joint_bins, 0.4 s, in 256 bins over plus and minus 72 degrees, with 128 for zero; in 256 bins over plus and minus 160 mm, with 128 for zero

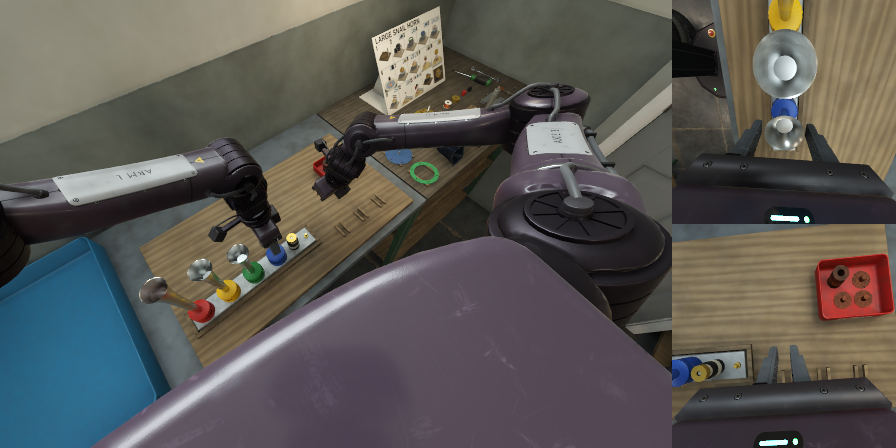R joints 64 63 -87 105 -51 -27 -67, 509 -268 141, 38 6 -92, 14 -99 0, 16. L joints 93 -2 -117 79 -64 8 -94, 451 -55 156, -1 0 -100, 100 6 -1, 62. Torso joints 908. Camera 113 -40 752, 41 -27 -87, -55 -83 0

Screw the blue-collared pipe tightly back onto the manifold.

128 128 128 128 128 128 128 38 118 131 141 124 116 118 204 143 129
